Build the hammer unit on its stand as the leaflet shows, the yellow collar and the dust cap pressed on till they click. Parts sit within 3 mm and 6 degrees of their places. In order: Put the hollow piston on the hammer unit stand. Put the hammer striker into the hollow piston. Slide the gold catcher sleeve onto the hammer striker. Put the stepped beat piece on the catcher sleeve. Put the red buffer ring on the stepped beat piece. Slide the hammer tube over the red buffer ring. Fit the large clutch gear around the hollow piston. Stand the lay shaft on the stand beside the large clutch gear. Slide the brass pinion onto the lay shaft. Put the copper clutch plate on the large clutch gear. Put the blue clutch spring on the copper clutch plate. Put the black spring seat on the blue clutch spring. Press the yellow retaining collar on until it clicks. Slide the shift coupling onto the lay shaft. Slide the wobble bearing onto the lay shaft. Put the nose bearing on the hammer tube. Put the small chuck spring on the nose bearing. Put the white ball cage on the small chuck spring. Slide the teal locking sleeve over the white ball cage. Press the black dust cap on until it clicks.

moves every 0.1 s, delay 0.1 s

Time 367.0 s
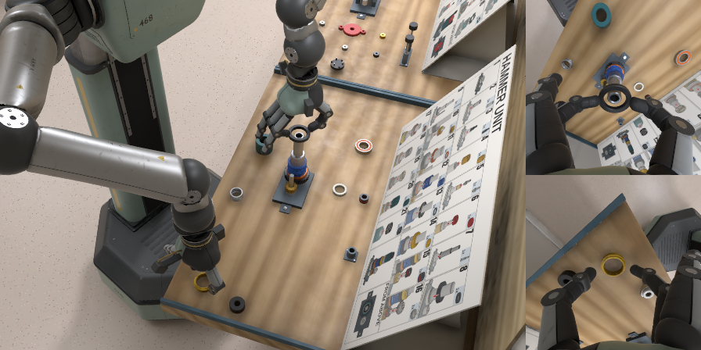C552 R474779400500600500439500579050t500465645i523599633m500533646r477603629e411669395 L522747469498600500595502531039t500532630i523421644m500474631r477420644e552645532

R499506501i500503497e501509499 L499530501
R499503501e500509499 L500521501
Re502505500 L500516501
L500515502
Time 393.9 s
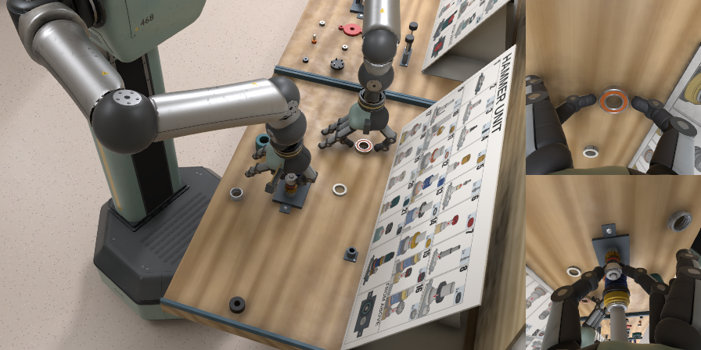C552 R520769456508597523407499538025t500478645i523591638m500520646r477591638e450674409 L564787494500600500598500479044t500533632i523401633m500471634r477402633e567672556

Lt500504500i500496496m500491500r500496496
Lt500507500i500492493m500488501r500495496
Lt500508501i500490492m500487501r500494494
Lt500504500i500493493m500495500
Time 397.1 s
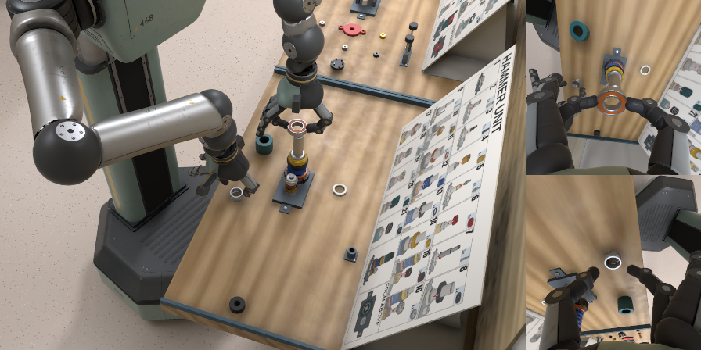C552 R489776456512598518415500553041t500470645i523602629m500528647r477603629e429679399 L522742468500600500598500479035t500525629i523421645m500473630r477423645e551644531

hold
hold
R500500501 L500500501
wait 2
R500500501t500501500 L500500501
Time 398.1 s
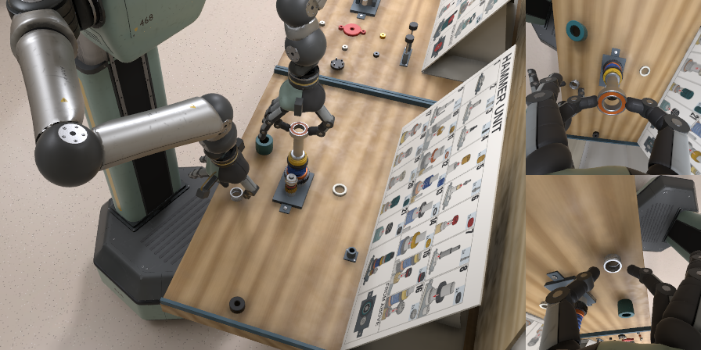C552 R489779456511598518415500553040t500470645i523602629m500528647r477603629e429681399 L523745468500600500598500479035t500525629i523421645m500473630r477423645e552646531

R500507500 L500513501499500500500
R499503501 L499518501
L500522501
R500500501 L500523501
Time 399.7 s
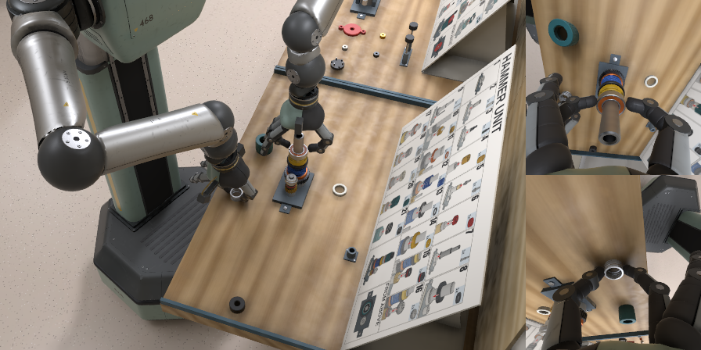C552 R489782456512598518415500553024t500479646i523602629m500521648r477603629e430683399 L524760472500600499598500479037t500526629i523421645m500471630r477423645e555655530

R499499501t500507496i500494505m500486493r500494505 L523493538t500509503i500487493m500494505r500488494
R500489501i500494505m500487495r500494505 L534493530501500500500t500509504i500486492m500494505r500482490
R501477501t500510497i500494505m500487496r500494505 L540494520i500488492m500497503r500484490e508496530
R503465501i500494505r500494505 L536496509t500504502i500490493r500487491
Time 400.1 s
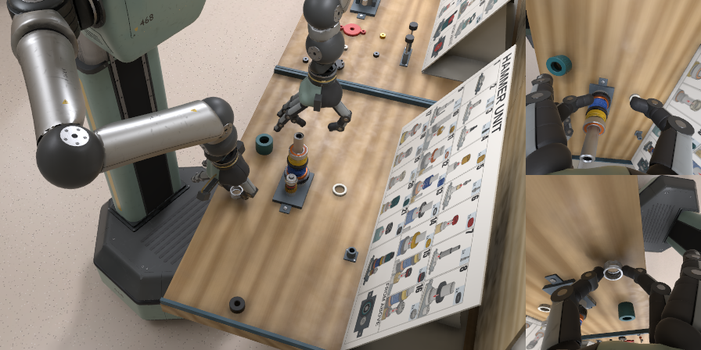C552 R489779456512598518415500553024t500478645i523597634m500520646r477597634e429682399 L536757485500600500598500479050t500534632i523409639m500465635r477409638e561653546

R506456502i500493505r500493505 L527497502t500502500i500491493r500491493
R512453503r500493505 L515498500500500499500t500501500i500493494
R517454505e512470508 L504498500i500496496r500497497
R522458508i500496502r500496502
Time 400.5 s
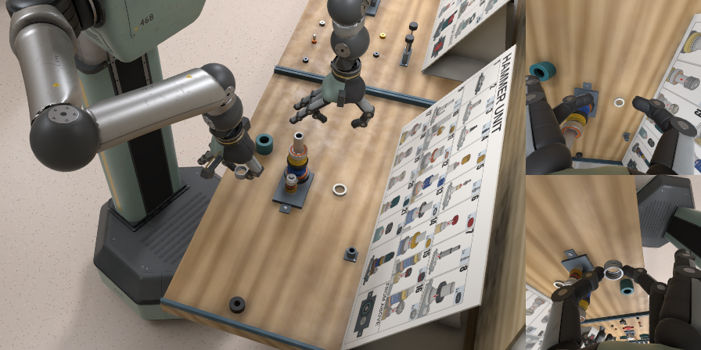C552 R494760457512598518415501553024t500478645i523589639m500520646r477589640e430672399 L546756487500600500598500479053t500536633i523400631m500465635r477399630e562653552

R527461509i500495503r500498501 Li500498498r500499499
R533465510
R537471511i500495503r500496502
R540476512499500500500
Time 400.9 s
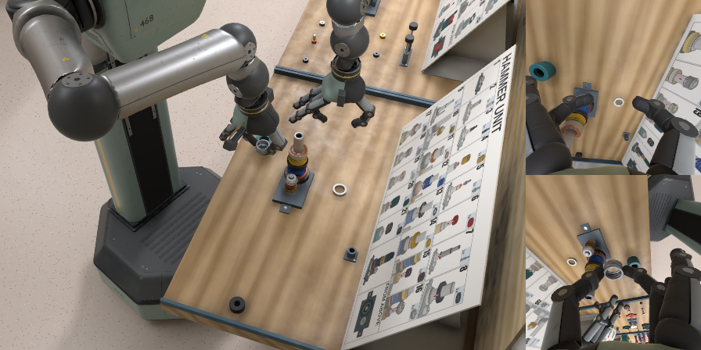C552 R507744461512598518415500553024t500478645i523585642m500520646r477587641e438661405 L546756486500600500598500479053t500536633i523398629m500465635r477398629e562653552

R539482512
R533487511500500500500i500499500r500497502
R522493508
R510496503
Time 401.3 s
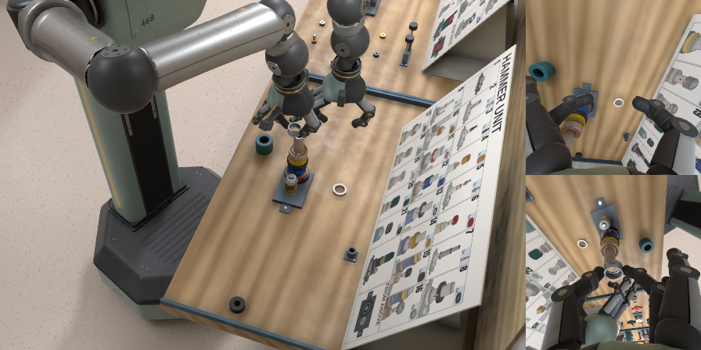C552 R522737466511598518415499553024t500478645i523581644m500520646r477582644e452656414 L546756487500600500598500479053t500536633i523398629m500465635r477398629e562653552

Ri500498501r500500499
R498500500
hold
Ri500498501r500497501
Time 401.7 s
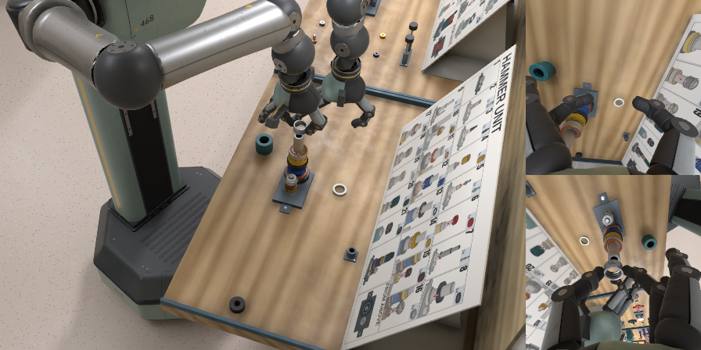C552 R524737466511598518415500553024t500478645i523580644m500520646r477581644e454656416 L546756487500600500598500479053t500536633i523398629m500465635r477398629e562653552

R499499500
hold
hold
hold
R498505500
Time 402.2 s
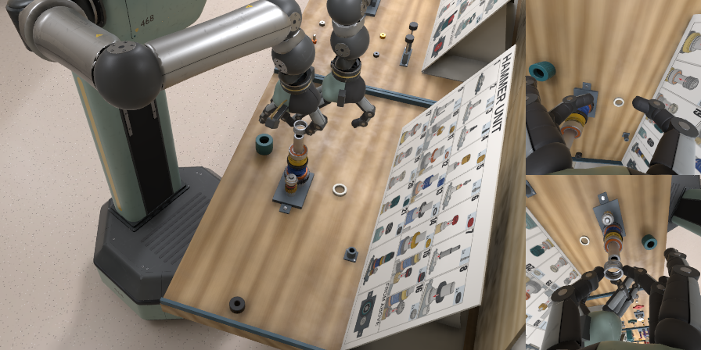C552 R524737466511598518415500553024t500478645i523579645m500520646r477578645e454656416 L546756487500600500598500479053t500536633i523398629m500465635r477398629e562653552

R497510500501500500500
R497512501
R498512500
R499517500e503509499
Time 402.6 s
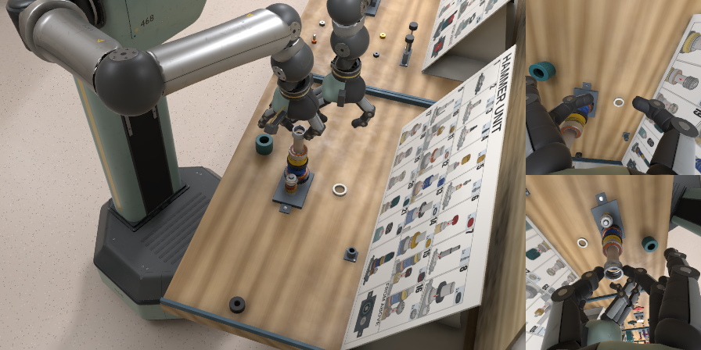C552 R524741466511598519415499553024t500478645i523579645m500520646r477578645e454658415 L546756487500600500598500479053t500536633i523398629m500465635r477398629e562653552

R499522501e504512499
R499523501e504511500
R499520501
R498511500
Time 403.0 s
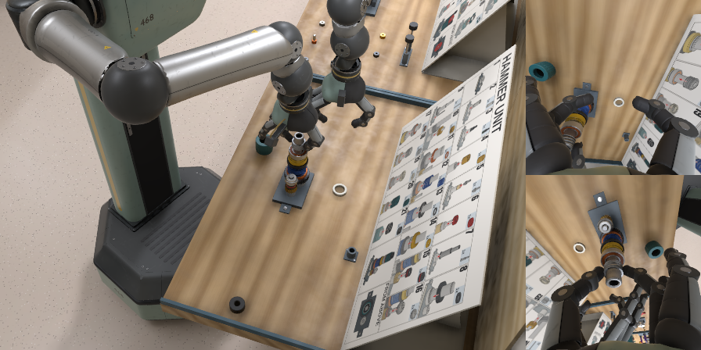C552 R524751466511598519415499553024t500478645i523579645m500520646r477578645e455663415 L546756487500600500598500479053t500536633i523398629m500465635r477398629e562653552

hold
R498499500
hold
Rt500507498m500490497 L499500500500501500500t500499498m500502498
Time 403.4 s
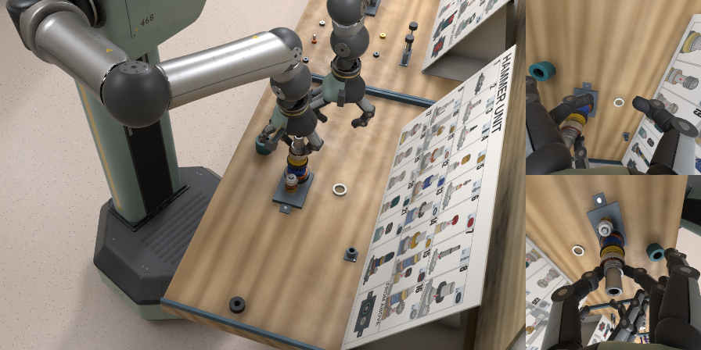C552 R524753466511598518415499553024t500478645i523579645m500520646r477578645e455664414 L546756487500600500598500479053t500536633i523398629m500465635r477398629e562653552

R499499500t500502499m500497499 L499503497500504500500t500495496m500505496
R499498500t500499500m500501500 L499506493500508500500
R499497500 L499509490500512500500t500499499m500501500
R498498499t500499500 L499512488500515499500t500500501i500502502m500503500r500502502
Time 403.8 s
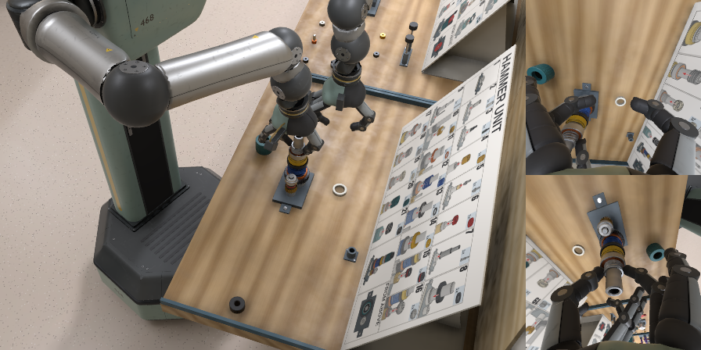C552 R524752466511598518415499553027t500477645i523579645m500522647r477578645e455664414 L546758484500600500596500470045t500532630i523398629m500469631r477398629e562653550

R494498490499500500500t500499500m500501500 L499514487500517499500t500502501i500499500m500501499r500499500
R490498478t500497500m500503500 L499513486500518500500t500498500
R485500465498500501500t500493500i500508496m500506500r500508496 L499513486500517500500t500498498i500501500m500502498r500501501e495504481
R481504457497500502500t500493500i500514492m500506500r500514493 L499514486500517499500t500500499i500501500m500500499r500501500
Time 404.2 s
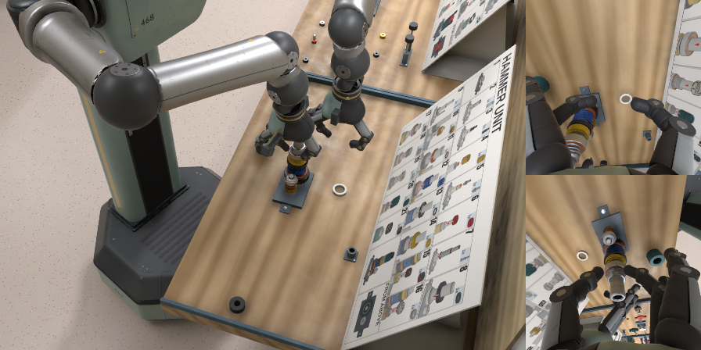C552 R521752460511598517415500553030t500475645i523579645m500524647r477578645e452663412 L547765479500600500585500447044t500533630i523398629m500470631r477397629e561656543

R480507455497500502500i500514492r500514492 L500513486500517499500t500502500i500499499m500501500
R480510454497500502500i500512492r500513491 L500514486500517500500t500499500i500498498m500499501r500497497
R481512455496500502500i500509493r500511492 L500514486500517500500r500498498
R481514456496500502500r500509493 L500514487499517500500i500496496
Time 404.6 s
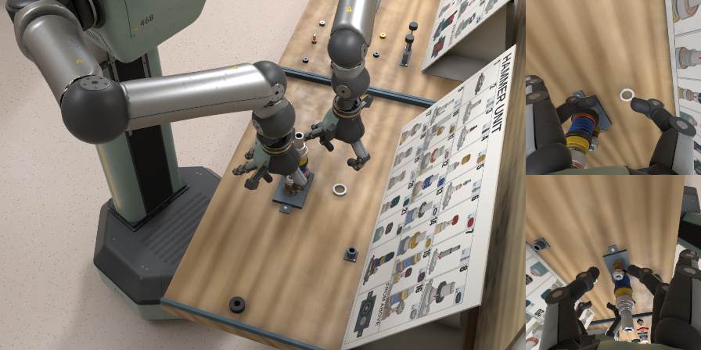C552 R513756439508599513415500553041t500470645i523596635m500529647r477595635e442664406 L547771472500600501568501427044t500532629i523401633m500471630r477401632e558658535

R482514457497500502500 L500513487499517500500t500499500i500496496
R482515457497500502500i500504497r500502498e487503494 L499514487500517499500
R482516457496500502500r500503497 L500513487500517499500r500497498e495515485
R482516457496500501500 L500513488500516500500e497516489
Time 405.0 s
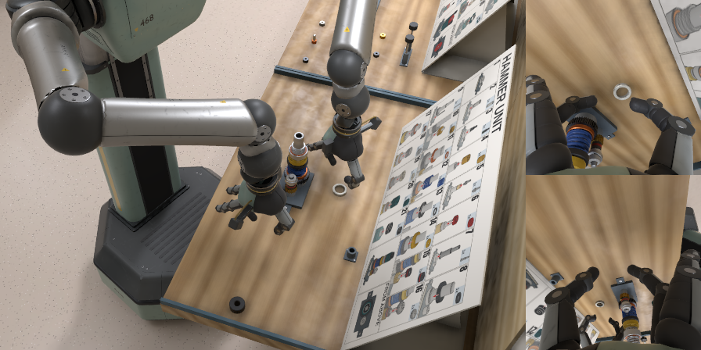C552 R505763419504600508415499553042t500469645i523597634m500529647r477600632e434665402 L547778466500600501547500412043t500531629i523402633m500470631r477402633e556662528

R481517457497500502500i500504496 L500511491499512500500i500496496r500496496
R482517457497500502500i500504496 L499507494499509500500r500497497
R482517458496500502500 L500503497i500494494
R483517461496500501500 L500500500500501499500
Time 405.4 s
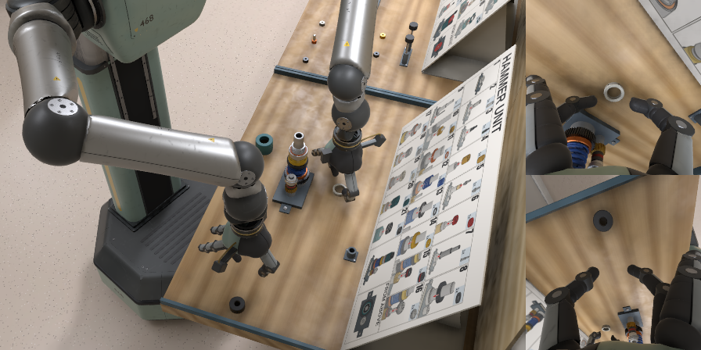C552 R497771400502600504415499553042t500469645i523598633m500529647r477600631e428668399 L547782462500600500531500405043t500531629i523402633m500470631r477398630e554666524

R486513469497500501500
R490508478498500501500 L500499501500500500500i500496496
R495503489
L500499502
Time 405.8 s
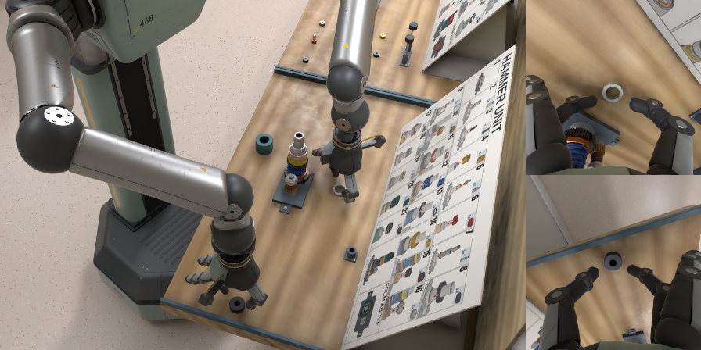C552 R492776387500600500415500553042t500469645i523598633m500529647r477600631e426671398 L547782461500600500530500405043t500531629i523401632m500470631r477398629e554666523

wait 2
Li500496496
hold
R500499502
R501499503
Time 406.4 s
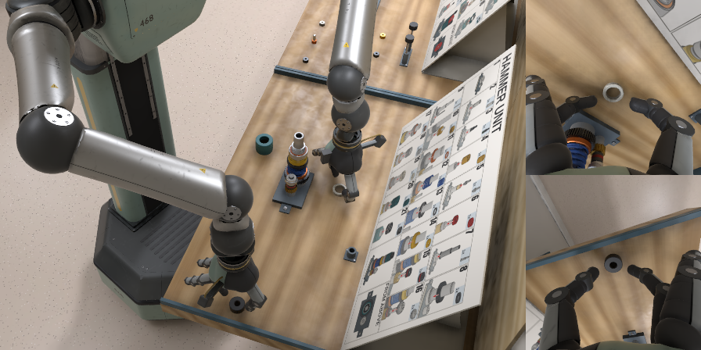C552 R491776387500600500415500553042t500469645i523598633m500529647r477600631e426671398 L547782462500600500531500405043t500531629i523402633m500470631r477398629e554666523

Li500496496
hold
hold
L499504501
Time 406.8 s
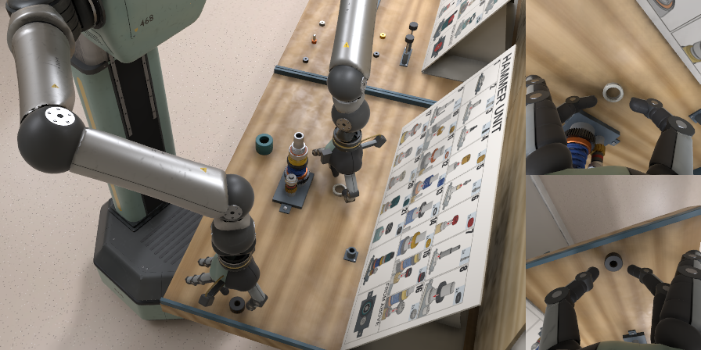C552 R492776387500600500415500553042t500469645i523598633m500529647r477600631e426671398 L547782462500600500531500405043t500531629i523402633m500470631r477398629e554666523

L500509501i500496496
L500511502
L500510502i500494494
L500507501
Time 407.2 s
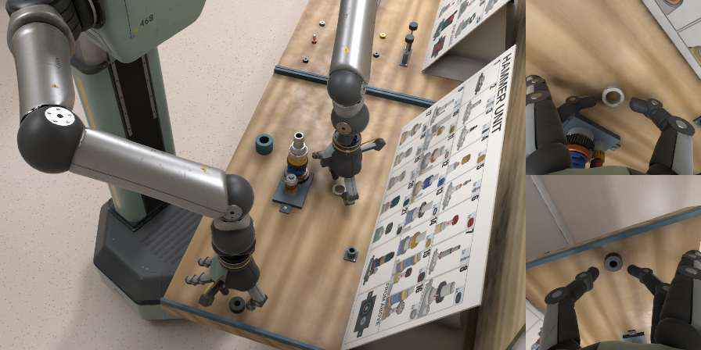C552 R492776387500600500415500553042t500469645i523598633m500529647r477600631e426671398 L547785462500600500531500405043t500531629i523402633m500470631r477398629e554669522

L499504501
L499501501i500498498
Li500498498
Li500497498
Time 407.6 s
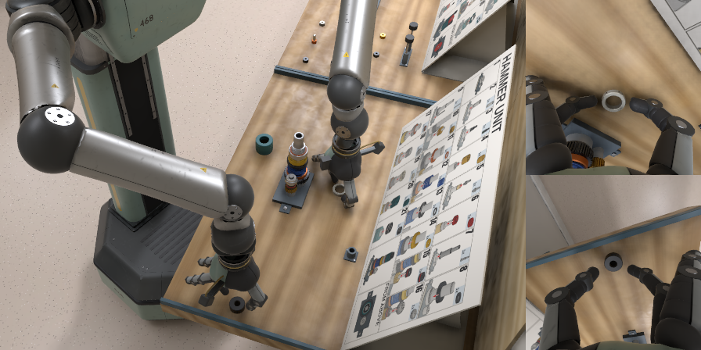C552 R492776387500600500415500553042t500469645i523598633m500529647r477600631e426671398 L547788462500600500531500405043t500531629i523401632m500471631r477398629e554670522

hold
Lt500497500i500496496m500502500
L499501501t500494500i500498498m500505500
L500502501t500491500m500509500
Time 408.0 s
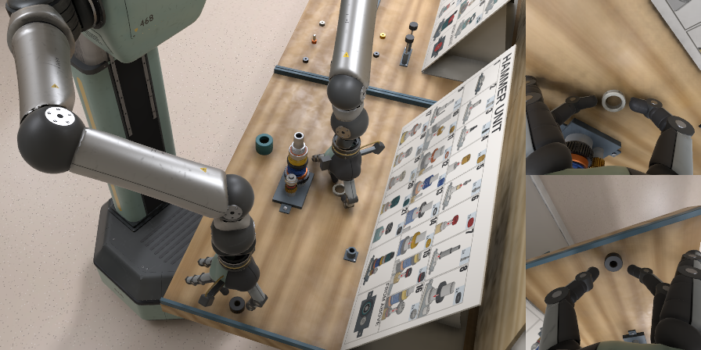C552 R492776387500600500415500553042t500469645i523598633m500529647r477600631e426671398 L547788462500600500531500405041t500530629i523398629m500471630r477398629e554670522

L500502501t500489500m500511501
Lt500490500m500512501
Lt500503500m500501500
Lt500503498i500503503m500503498r500503502
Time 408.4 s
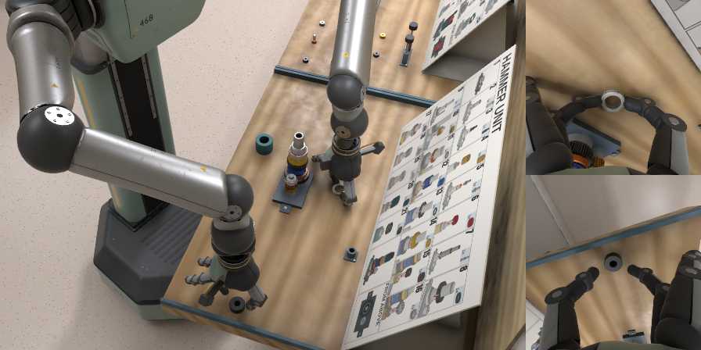C552 R492776387500600500415500553042t500469645i523598633m500529647r477600631e426671398 L547788462500600500531500405027t500523630i523397629m500478631r477398629e554670522

Lt500501498i500506505m500505497r500506505
Li500506505m500504498r500506505
Lt500497499i500506505m500505499r500506505
Lt500496499i500506505m500505499r500506505
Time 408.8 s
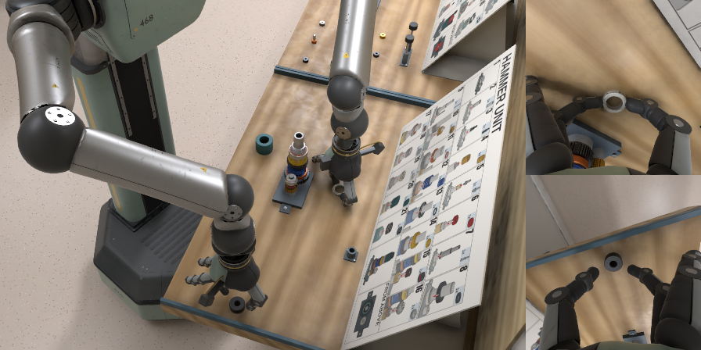C552 R492776387500600500415500553042t500469645i523598633m500529647r477600631e426671398 L547788462500600501531501405028t500525628i523400631m500479630r477400631e554671522

L500499500i500506505r500506505
L500497500i500506505r500506505
L500497500i500506505m500506498r500506505
L500498501i500506505r500506505
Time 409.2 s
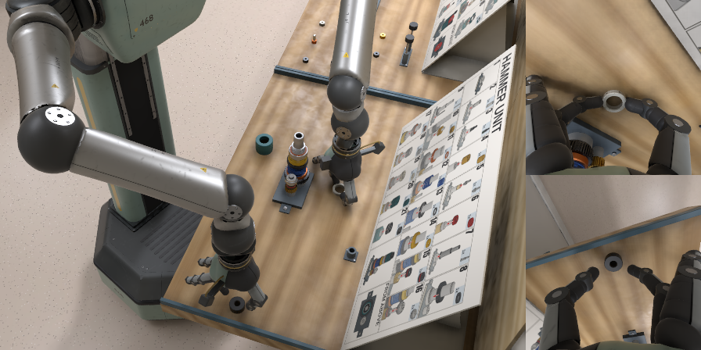C552 R492776387500600500415500553042t500469645i523598633m500529647r477600631e426671398 L547787462500600501531501405028t500525628i523403634m500479630r477403634e554670522

L500497501i500507505r500507505
L500495501
L498489504499497500500
L496481508499494500500i500504503r500505503
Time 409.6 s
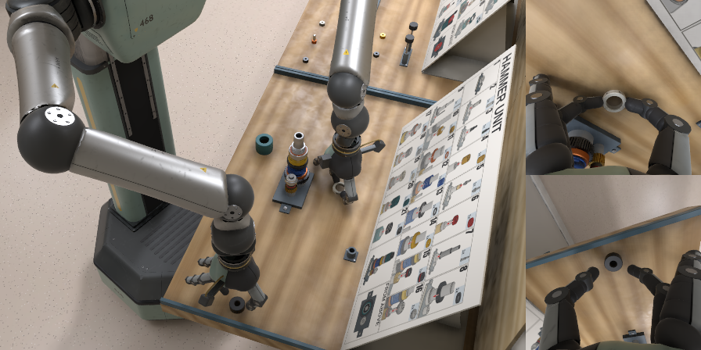C552 R492776387500600500415500553042t500469645i523598633m500529647r477600631e426671398 L547786462500600501531501405027t500525629i523409638m500479630r477409639e554669522

L492469514500490500500i500504502r500505503
L488460518500486500500
L486455518500483500500i500501500r500504502
L485456516500483500500i500503502e502475517
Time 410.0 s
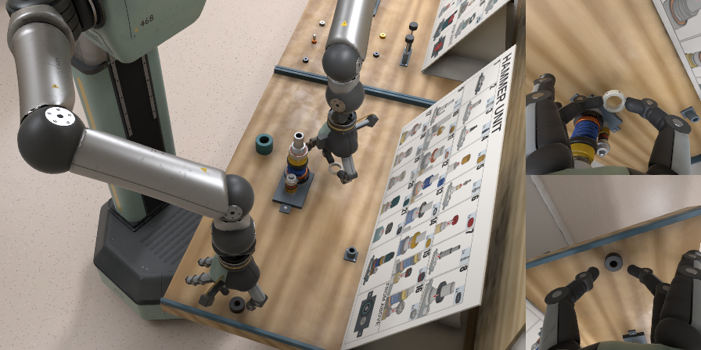C552 R492776387500600500415500553042t500469645i523598633m500529647r477600631e426671398 L543771468500600500547500412027t500525629i523414641m500480630r477414641e557662529

L484458512500483500500i500505502r500503501e499476513
L483460509501483501500i500504502r500503501e497480509
L483464506501483501500r500504502
L482468503500483500500i500503501
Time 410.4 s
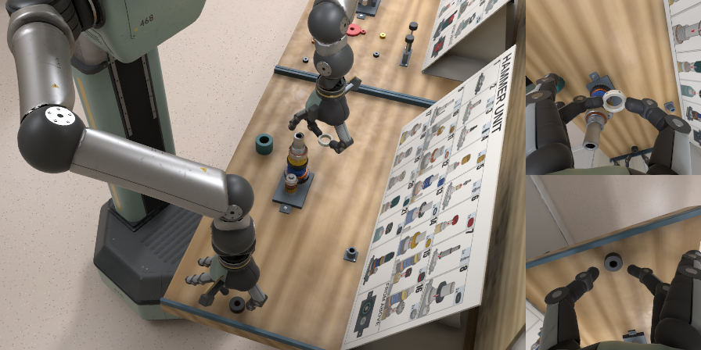C552 R492776387500600500415500553042t500469645i523598633m500529647r477600631e426671398 L536754472500600500568500427027t500525629i523418643m500480630r477418643e557652537

L481474500500483500500
L480480497501483501500
L480486495501483501500
L481491492500484500500e490492486
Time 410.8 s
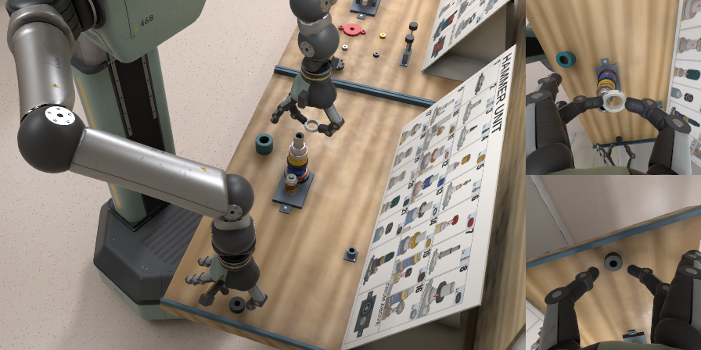C552 R492776387500600500415500553042t500469645i523598633m500529647r477600631e426671398 L528743471500600500585500447027t500525629i523421644m500480630r477420644e555647537

L484496493500488500500e489490487
L488499495500492501500e492494490
L494500497500495501500e496498494
hold
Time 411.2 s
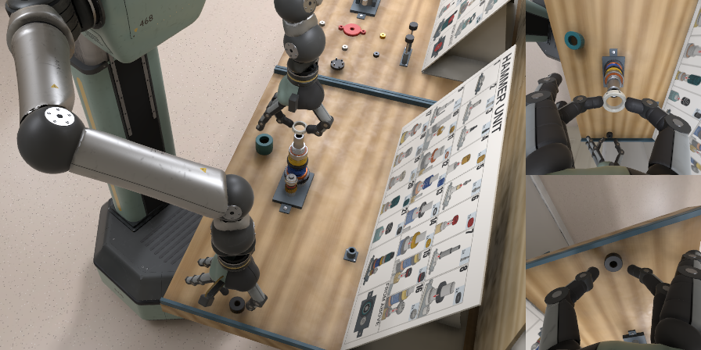C552 R492776387500600500415500553042t500469645i523598633m500529647r477600631e426671398 L522742468500600501592501462027t500525629i523421644m500480630r477421645e551643532

hold
hold
L499506502499500498500
L499513502498500497500
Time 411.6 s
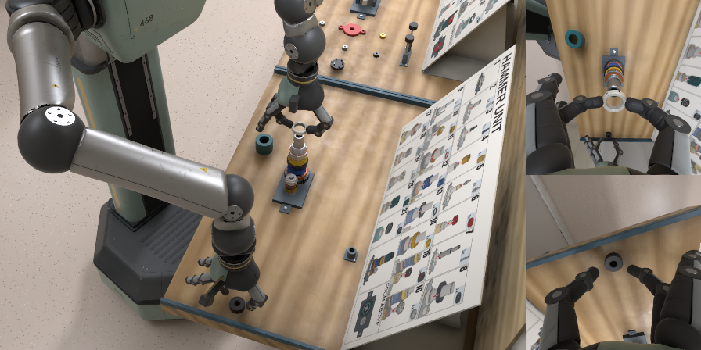C552 R492776387500600500415500553042t500469645i523598633m500529647r477600631e426671398 L522742468500600501593500463027t500525629i523421644m500480630r477421645e551643531

L500516502
L501516502
L500519502
L500520501
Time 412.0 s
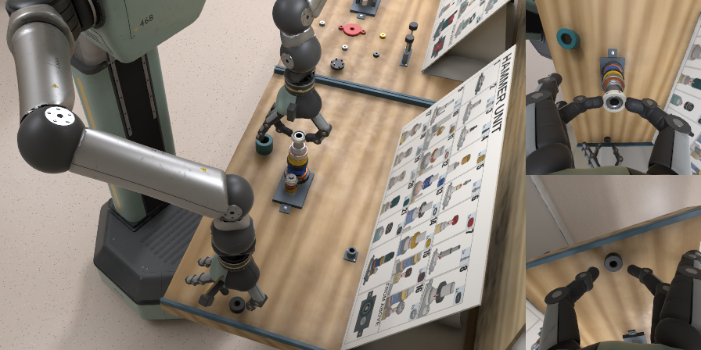C552 R492776387500600500415500553042t500469645i523598633m500529647r477600631e426671398 L522750468502600499593498463027t500525629i523421644m500480630r477421645e552647530

L500513501
hold
hold
L499498501t500498499m500505498
Lt500499500m500502500
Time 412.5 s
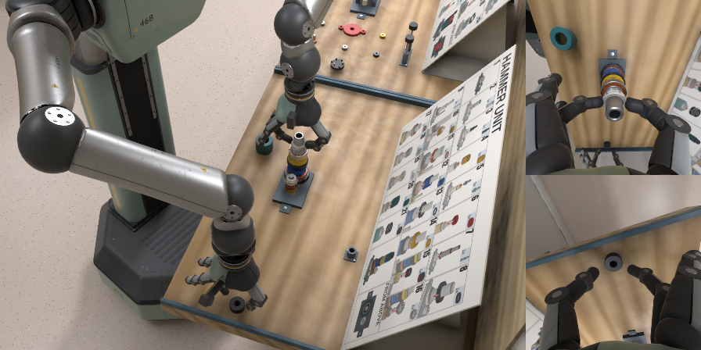C552 R492776387500600500415500553042t500469645i523598633m500529647r477600631e426671398 L522754468502600499593498463027t500525629i523421644m500480630r477421645e552650528

L500498501t500501500m500499500
L500497502
L500491507t500501500
L500487512500499500500t500501500m500499500
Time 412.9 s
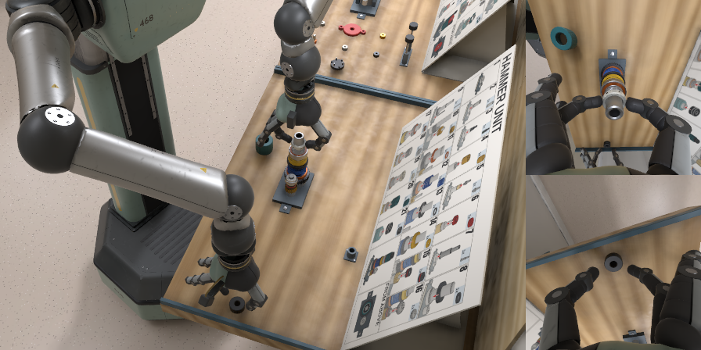C552 R492776387500600500415500553042t500469645i523598633m500529647r477600631e426671398 L522754468502600499593498463030t500526629i523421644m500478631r477421645e552650528

L500490520500498500500t500503500i500495497m500496500r500495497
L499498527500497500500t500506500i500488493m500492500r500486492
L494510532500495501500t500509503i500486492m500490502r500484491e509504516
L489521535500494501500t500511508i500484490m500489507r500485490
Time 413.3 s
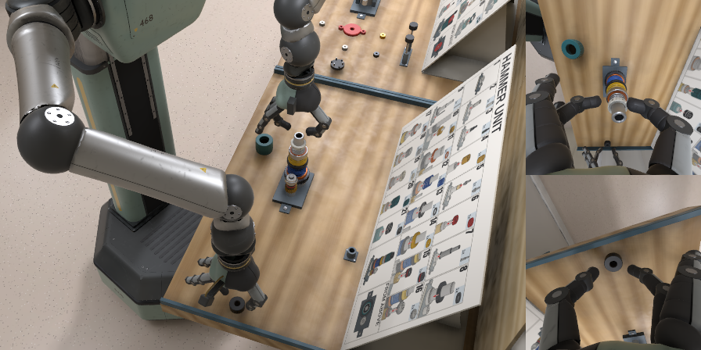C552 R492776387500600500415500553042t500469645i523598633m500529647r477600631e426671398 L522750476502600499594498465035t500528629i523416642m500475630r477416642e555648535

L482529533501494501500t500512512i500488492m500488511r500490492
L477533528501495501500t500510511i500492494m500490511r500493494
L472533521500495501500
L469531517500495501500t500502503i500498498
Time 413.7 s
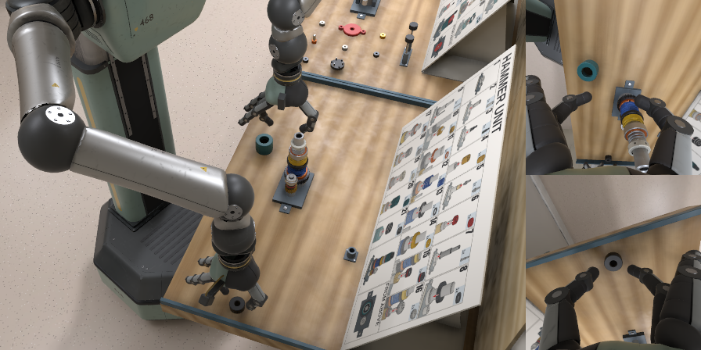C552 R492776387500600500415500553042t500469645i523598633m500529647r477600631e426671398 L515762489501600500596499473063t500541639i523400631m500460641r477400631e558655537

L474523511
L481515507500498500500r500499499
L490508503
L496502502e497500496
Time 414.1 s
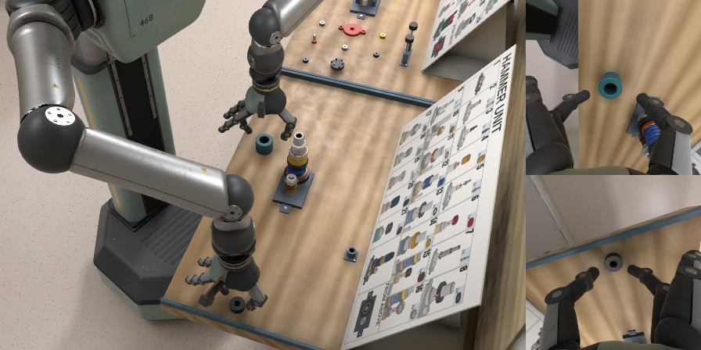C552 R492776387500600500415500553042t500469645i523598633m500529647r477600631e426671398 L504773494500600500598500478068t500544643i523398630m500458644r477398630e557664529

hold
hold
L501511501t500498497m500502498
L502522501t500495492m500505493
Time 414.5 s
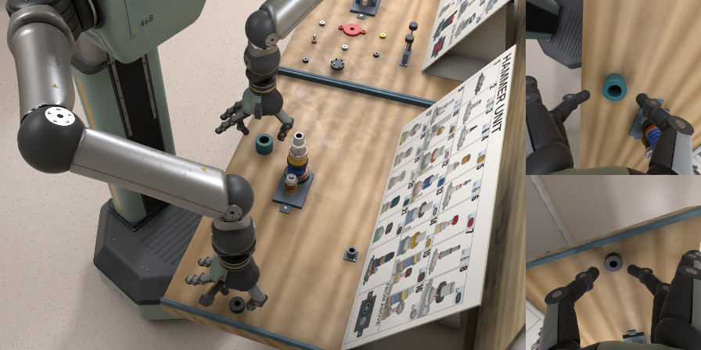C552 R492776387500600500415500553042t500469645i523598633m500529647r477600631e426671398 L503773495500600500598500479067t500543643i523398629m500458644r477398629e556663528

L501524501t500491488m500508489
L500519501t500490489m500509489
L500511501t500492493m500510493
Lt500495496m500510497
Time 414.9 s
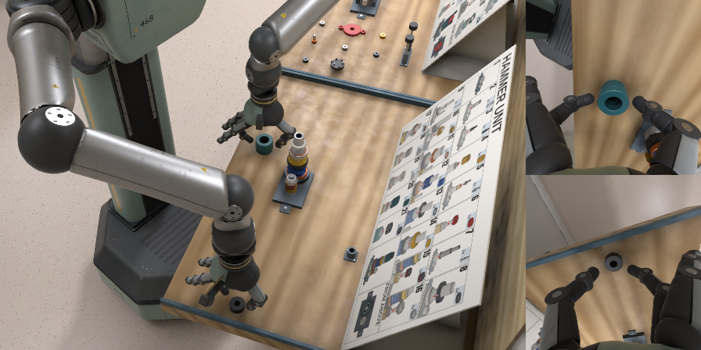C552 R492776387500600500415500553042t500469645i523598633m500529647r477600631e426671398 L504783495500600500598500479050t500535633i523398629m500467634r477398629e557671526

L499499501t500497499m500510499
Lt500500502m500501499
L500499501t500506509i500501501m500503498r500502502
L500497501t500502507i500506505m500507496r500506505
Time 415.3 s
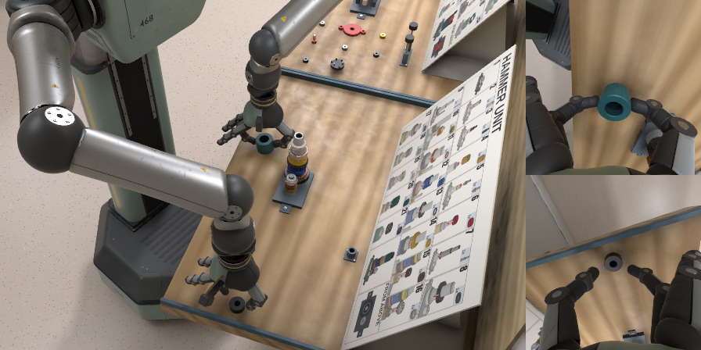C552 R492776387500600500415500553042t500469645i523598633m500529647r477600631e426671398 L504784495500600500598500479038t500531629i523398629m500474631r477398629e557672526

L500486501t500498504m500509496
L501472499i500506505r500506505
L503458496500499500500t500493494i500506505m500508498r500506505e500466510
L505449492500498500500t500493493i500507505r500507505e498460513
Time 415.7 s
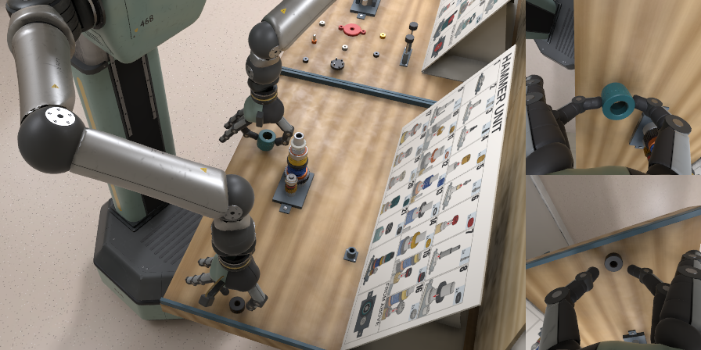C552 R492776387500600500415500553042t500469645i523598633m500529647r477600631e426671398 L504778494500600500598500479037t500534636i523403634m500478629r477403634e557667528

L509446487500497500500i500507505r500507505e497462515
L512448483500496500500i500507504m500509497r500507504e496467515
L516452477500496500500i500507504r500507504e495471512
L520456473501495500500i500506503r500506503e493476507
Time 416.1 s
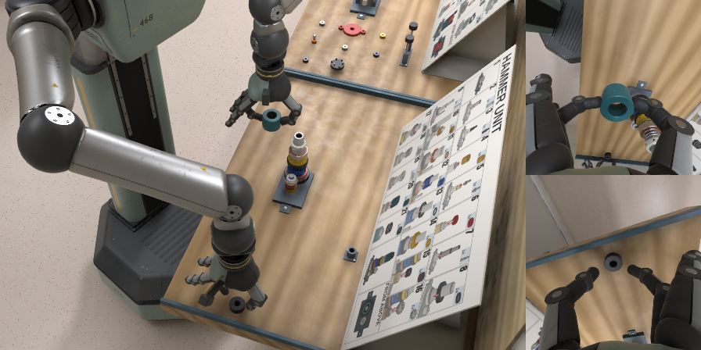C552 R492776387500600500415500553042t500469645i523598633m500529647r477600631e426671398 L508756489501600499599499483036t500532631i523411640m500478629r477411640e556651534

L523464468501494500500i500506503r500506503e493483501
L524471466500493500500i500506503m500509497r500506503e491488494
L522483470500494500500e492494490
L516494477500496500500i500504502r500504502
